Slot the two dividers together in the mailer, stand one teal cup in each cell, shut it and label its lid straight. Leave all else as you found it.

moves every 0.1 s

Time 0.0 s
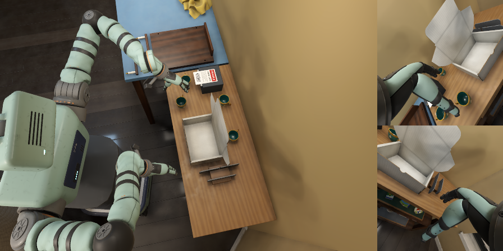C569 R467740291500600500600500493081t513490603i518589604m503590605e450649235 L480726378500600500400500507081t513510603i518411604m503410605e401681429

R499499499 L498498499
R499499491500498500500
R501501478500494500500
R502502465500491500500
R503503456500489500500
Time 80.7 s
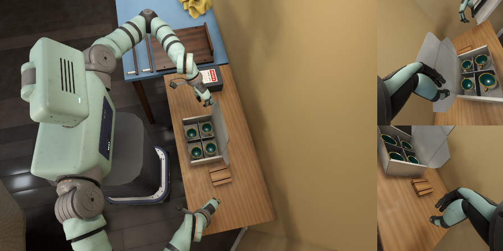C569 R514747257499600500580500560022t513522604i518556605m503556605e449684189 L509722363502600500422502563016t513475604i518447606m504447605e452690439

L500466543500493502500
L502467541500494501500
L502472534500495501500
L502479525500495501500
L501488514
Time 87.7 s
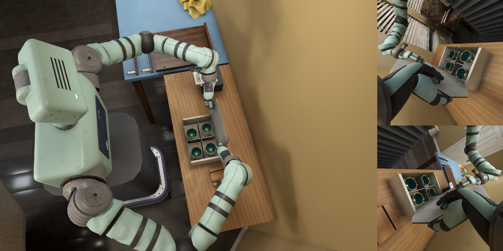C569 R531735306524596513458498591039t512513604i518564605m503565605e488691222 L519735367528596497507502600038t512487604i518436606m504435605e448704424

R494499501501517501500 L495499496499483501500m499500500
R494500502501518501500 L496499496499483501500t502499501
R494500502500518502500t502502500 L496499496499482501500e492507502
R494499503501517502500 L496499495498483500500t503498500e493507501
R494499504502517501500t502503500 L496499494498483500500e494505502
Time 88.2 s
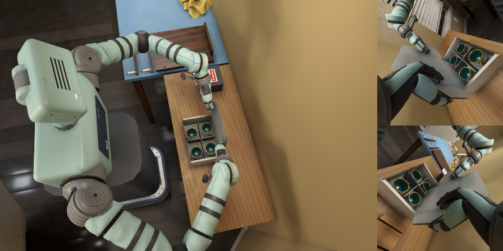C569 R528735307525597506490497599039t511513604i518564605m503564605e486689218 L517735365526596503474504596039t511488605i518436606m504436605e443706427

R493499505502517502500t503503501 L496499494498482501500e496505500
R493500505502517502500m500501500 L495499492497482501500t503497500
R493499507503517503500t503504501 L495500490496483502500m499498500
R492499510504517505500 L496500487495484503500
R492500512504515505500t502504500 L497500486495486504500
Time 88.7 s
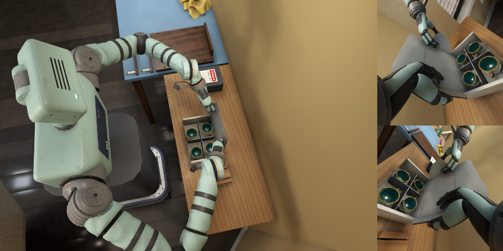C569 R524735310521598503523492597039t513513605i518564605m503564605e486690218 L515735361521598505444508582038t513487605i518436606m503436605e441709426

R492500513503511504500 L498500486495489503500t502497500
R494499510502507503500 L499499489496492501500
Rt502503499 L499499495
hold
Lm501499501
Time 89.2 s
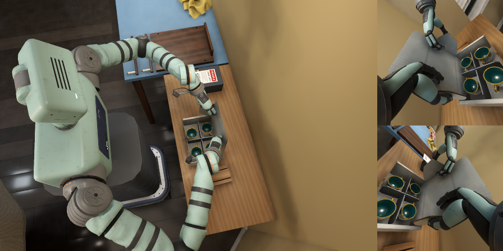C569 R522735314517599504534490594037t513515605i518564605m503565605e487692220 L514735357518598502434510575038t513486605i518436606m503435605e442711424

hold
R498498500500499500500t500501500i500496501m500495500 L499499499500502501500t501499500i500506500m501505500
R498498501500497501500 L499499499500504501500t500499500
R498498501499494501500t500501500i500495500m500495500 L498499499501506501500i500506500m500506500
R498498500499493501500t500501500i500493500m500495500 L497499500501507502500t500499500i500507500m500506500
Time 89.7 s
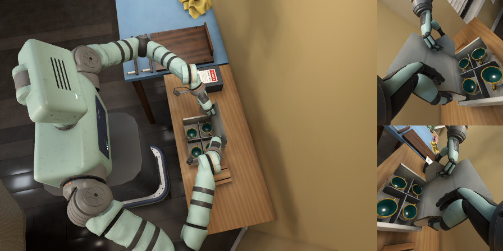C569 R522735314515599505528491596033t512514605i518560606m503560605e487691220 L514735356516599502439509579032t512486605i518442606m504440606e443710424

R497498499499492501500i500493500m500495500 L497498500501508502500i500506500m500506500
R497498500498491501500i500494500m500494500 L498498499501509502500i500507500m500506500
R498498500498491501500t501501500i500493500m500494500 L498498499501509502500i500507500m500506500
R497498500498492502500i500494500m500494500 L497497499501508502500i500507500m500506500
R497498500498492502500i500493500m500494500 L497498499501508502500i500507500m500506500
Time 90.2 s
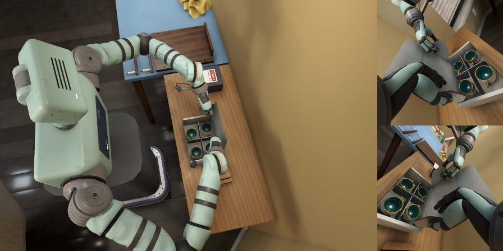C569 R521735314512599504512495599025t512513605i518550606m504551606e488689221 L513735356513599501453505588024t512487605i518452606m504450606e445707424

R497497501499491501500i500493500m500494500 L497498499501509501500i500507499m500506499
R497497500499492501500i500493500m500494500 L498498499501509501500m500506499
R497498500499492501500m500494500 L498498499500508502500m500506500
R498498500498491501500t501507499i499496498m500499499 L497498499500508502500t501493499i500502499m500500499
R498498500498491501500t501512498i499496498m500499498 L497498499501509502500t501488498i499504498m500500499
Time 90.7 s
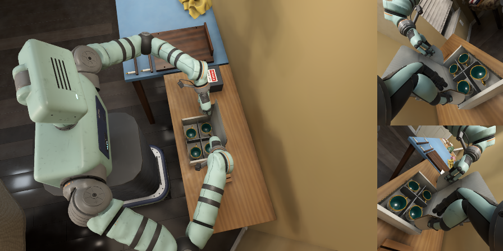C569 R520735314509600503495498600015t512514605i517539604m504544605e489688223 L512735356510600501468503595015t512486605i518459605m504456605e447705424

R497498500498492501500t501516497i499495497m500499498 L497498499501509502500t502484497i499507497m500501498
R497498500499492501500t501514498i500497498 L498498499501508502500t502486498
R497498500499493501500t501513497i500497498m500496499 L498498499501507502500t501488498i500505498m500503499
R497497500499494501500t501512498i500498499m500495500 L498498499501506501500t501491498i500504499m500503500
Ri500497499m500495500 Lt501491498i499505498m500503500
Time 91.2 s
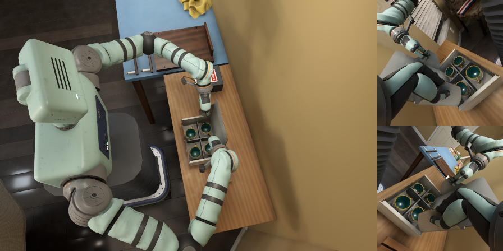C569 R519734314507600502482499598002t513522604i517534602m503540604e491688226 L512735355507600501482500598002t513476604i518464603m504459603e450703422

L498498499500501500500
Ri499496498 Lt500489497i499506497m500503499
hold
Lm500502500
R497499500500502500500 L497499500501498499500
R494500500499505499500 L494499500501495498500
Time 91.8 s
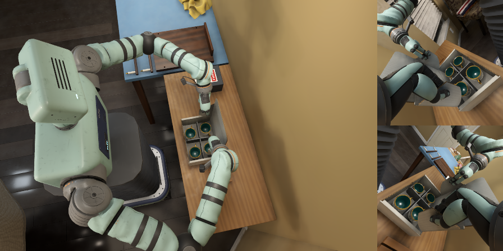C569 R519735314507600502483499599000t513523604i519534603m503537604e491688225 L511735355507600502481500598000t513476604i516464603m504463603e450703422

R491501499500506496500 L489501499501494493500
R487503497502504491500 L485505499502497487500
R485506496503501487500 L482508498503499483500
R484508496503500485500 L481510497504500482500
R484509497503500484500 L482512497504500482500
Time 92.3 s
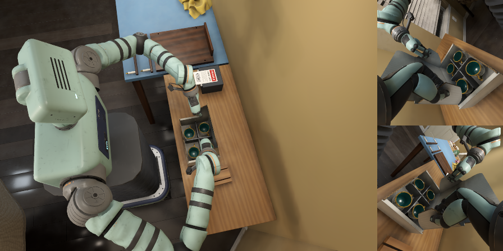C569 R513738313525597504489499599000t513524604i519534603m503537604e486691219 L504738355531595507475501597000t512475604i516464603m504463603e438711427

R485510497503500483500 L484514497504500482500e469528497
R486511497503500483500t502513497i497494497m500497499 L485516497504501482500
R487512498503500484500 L486517497504501481500
R488513499503500484500 L488519497503500481500
R489513498503500483500 L489520498503500482500
